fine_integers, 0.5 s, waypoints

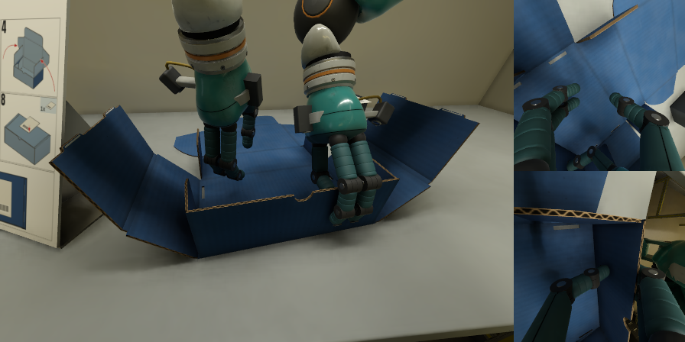R 364 -138 856, -47 -4 -88, -88 -9 48, 0, tips 0 6 138, 12 18 146, -12 18 146. L 475 -23 888, 36 -14 -92, 80 -47 38, 43, tips 0 24 145, 12 -36 148, -12 -37 148. Base. Head -7 35. Camera 194 -11 1043, 81 -11 -57, -13 -99 0
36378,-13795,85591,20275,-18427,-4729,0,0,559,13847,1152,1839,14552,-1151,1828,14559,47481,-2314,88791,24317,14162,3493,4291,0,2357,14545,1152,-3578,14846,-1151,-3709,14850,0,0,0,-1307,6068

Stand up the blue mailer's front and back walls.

36214,-13874,84803,20231,-18404,-4736,0,0,1415,13390,1151,239,14005,-1152,228,14012,49675,1682,92281,28809,8027,1755,2950,0,2399,14537,1152,-2336,14666,-1152,-2294,14680,6,-2,-1,-1312,6069
